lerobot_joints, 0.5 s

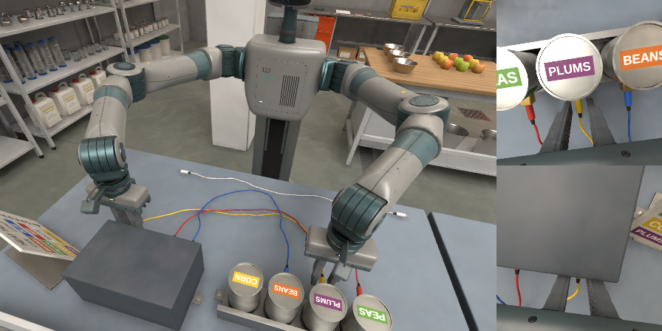R joints 95 29 -98 61 97 -87 31, 768 -277 66, 0 0 -100, -1 -100 0, 26. L joints 100 23 -109 59 -74 82 -147, 773 221 66, 0 0 -100, -1 -100 0, 26. Torso joints 595. Base. Camera 1096 88 649, -75 -15 -64, -23 97 5
{"right_j1.pos": 95.2, "right_j2.pos": 29.4, "right_j3.pos": -98.2, "right_j4.pos": 60.9, "right_j5.pos": 96.6, "right_j6.pos": -87.3, "right_j7.pos": 31.4, "right_grip.pos": 21, "left_j1.pos": 99.9, "left_j2.pos": 23.1, "left_j3.pos": -109.4, "left_j4.pos": 59.3, "left_j5.pos": -74.3, "left_j6.pos": 81.5, "left_j7.pos": -147.2, "left_grip.pos": 21, "t1.pos": 594.8, "forward.pos": 0.0, "left.pos": 0.0, "turn_left.pos": 0.0}

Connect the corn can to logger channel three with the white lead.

{"right_j1.pos": 99.1, "right_j2.pos": 33.3, "right_j3.pos": -99.1, "right_j4.pos": 69.7, "right_j5.pos": 98.5, "right_j6.pos": -88.9, "right_j7.pos": 45.5, "right_grip.pos": 21, "left_j1.pos": 104.6, "left_j2.pos": 29.0, "left_j3.pos": -110.1, "left_j4.pos": 69.9, "left_j5.pos": -73.5, "left_j6.pos": 82.6, "left_j7.pos": -134.0, "left_grip.pos": 21, "t1.pos": 595.4, "forward.pos": -0.2, "left.pos": 0.0, "turn_left.pos": 0.0}
